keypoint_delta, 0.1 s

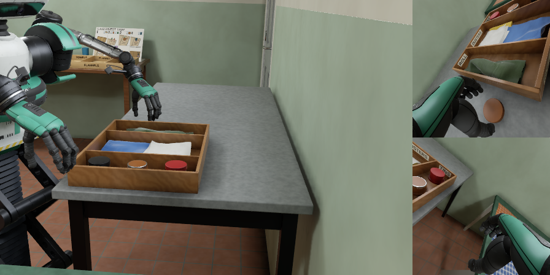R -316 335 810, 1 100 0, 100 -1 -10, 63, tips 15 8 125, 21 86 126, 3 86 125, -12 86 122, -27 88 109. L -224 424 1517, 0 100 0, -76 0 65, 69, tips 15 -5 124, 21 -89 125, 4 -89 126, -13 -90 122, -28 -91 109. Base. Camera 1325, 1 32 95, 100 -3 0

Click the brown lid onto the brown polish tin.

R500500500495500500504500500t500499500i500500500m500501500r500500500l500500500 L500503499496500503502501497t500500500i500500500m500499499r500500500l500500500 B500500500
